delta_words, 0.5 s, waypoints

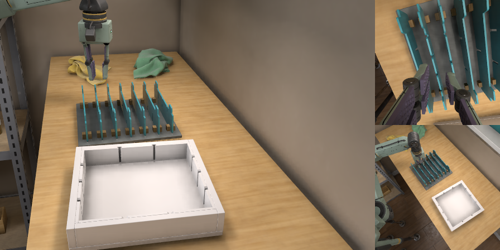R -246 369 1050, 0 100 0, 100 0 3, 24. Camera 1379, 2 45 89, 100 -4 0

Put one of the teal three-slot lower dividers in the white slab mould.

R right 26 down 14 away 6 tipaway 1 ccw 13
